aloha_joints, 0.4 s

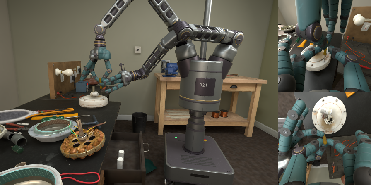R joints 34 29 -40 99 16 40 8, 308 -807 331, 0 0 -100, 7 -100 0, 10, tips 0 -19 230, 37 132 230, 0 20 234, -37 141 225. L joints -57 101 28 79 11 -64 47, 304 -793 293, 51 -83 -22, -86 -52 -1, 21, tips 0 27 232, 37 -139 225, 0 -22 234, -37 -138 225. Torso joints 156. Camera 1490 -344 496, -97 -13 -21, -14 99 4
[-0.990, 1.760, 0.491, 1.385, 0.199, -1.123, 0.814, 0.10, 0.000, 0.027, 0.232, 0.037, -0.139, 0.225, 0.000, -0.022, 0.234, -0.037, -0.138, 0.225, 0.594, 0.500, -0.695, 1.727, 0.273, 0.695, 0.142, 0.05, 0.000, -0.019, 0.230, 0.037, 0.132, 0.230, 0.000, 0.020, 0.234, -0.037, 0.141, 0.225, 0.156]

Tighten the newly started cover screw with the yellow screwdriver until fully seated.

[-0.989, 1.760, 0.491, 1.385, 0.198, -1.121, 0.815, 0.11, 0.000, 0.028, 0.232, 0.037, -0.164, 0.207, 0.000, -0.024, 0.235, -0.037, -0.163, 0.207, 0.446, 0.580, -0.920, 1.732, 0.487, 0.731, 0.923, 0.00, 0.000, -0.011, 0.227, 0.037, 0.127, 0.231, 0.000, 0.001, 0.226, -0.037, 0.142, 0.224, 0.156]
